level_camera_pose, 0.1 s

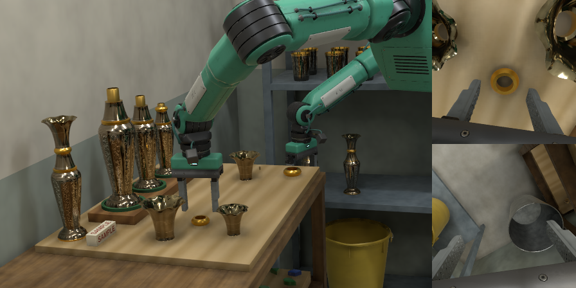R 240 648 2119, 0 100 0, -67 0 -74, 110. L -68 512 1499, 0 100 0, -97 0 23, 62. Base. Camera 1394, -1 24 97, 100 6 0
R560662780500600500433500426110 L483628625500600500403500523062 B500500500

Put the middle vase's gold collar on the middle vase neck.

L483631625
